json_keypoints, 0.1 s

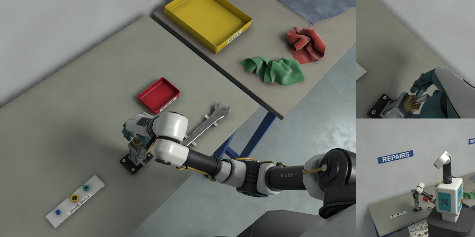R 493 -347 150, 1 1 -100, 87 -49 0, 35, tips 15 22 124, 23 72 126, 6 72 125, -10 40 65, -22 39 59. Base. Camera 408 134 1157, -3 -50 -86, -99 -13 11
{"arm": {"points": [492.3, -348.2, 270.3, 468.9, -333.8, 150.2, 517.4, -360.7, 150.3], "thumb": [15.2, 21.7, 124.0], "index": [23.3, 72.1, 125.6], "middle": [6.2, 72.2, 124.8], "ring": [-9.9, 39.9, 65.2], "little": [-21.5, 39.2, 59.3]}, "base": [0.0, 0.0, 0.000]}

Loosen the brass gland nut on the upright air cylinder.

{"arm": {"points": [493.1, -346.3, 269.6, 479.5, -323.6, 149.6, 507.1, -369.0, 149.7], "thumb": [15.1, 23.7, 124.4], "index": [23.3, 68.1, 125.6], "middle": [6.2, 70.2, 125.3], "ring": [-10.0, 40.0, 65.8], "little": [-21.1, 39.2, 59.3]}}
